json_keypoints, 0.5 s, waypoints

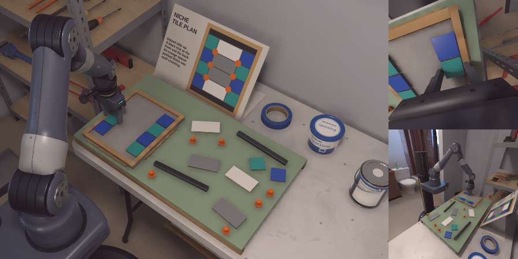R 476 201 811, 0 0 -100, 1 100 0, 54. Base. Camera -158 -632 1917, 52 39 -76, 60 -80 0
{"arm": {"points": [475.3, 200.7, 930.6, 475.3, 164.1, 810.6, 476.1, 237.9, 810.7]}, "base": [0.0, 0.0, 0.000]}

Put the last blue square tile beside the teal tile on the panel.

{"arm": {"points": [474.0, 193.6, 950.6, 474.2, 153.9, 830.5, 475.1, 234.0, 830.8]}, "base": [-0.2, -0.8, 0.000]}
